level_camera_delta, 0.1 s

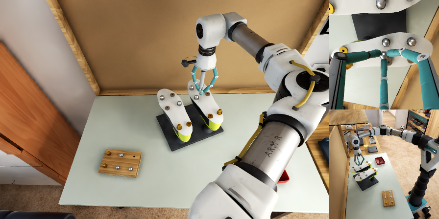R 119 636 591, -1 100 -1, 29 1 96, 14, tips 0 -14 199, 11 6 199, -12 6 199. Camera 852, -6 79 61, 100 7 0

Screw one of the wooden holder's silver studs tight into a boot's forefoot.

R532504520501496499487t500505498i491496497m509496497
